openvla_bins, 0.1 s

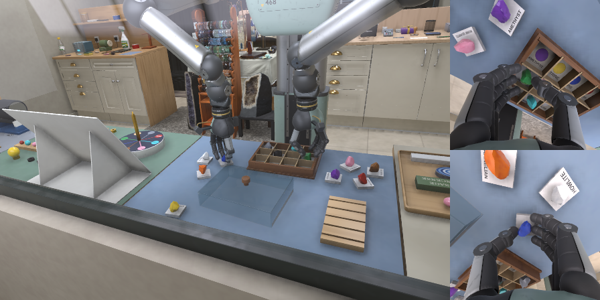R 1 20 1013, 9 89 46, -42 -38 82, 21, tips 0 -20 145, 23 18 147, 0 19 147, -23 18 147. L 270 2 941, 17 88 45, -98 20 -2, 24, tips 0 20 144, 23 -15 145, 0 -22 147, -23 -14 145. Base. Camera 1310, -9 -89 -45

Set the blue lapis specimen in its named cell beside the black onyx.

128 128 128 128 128 128 11 128 127 128 128 128 128 128 130 128 128 128 128 137 129 117 128 118 126 65 128 128 128 128 128 128 128 129 128 128 127 128 128 128 128
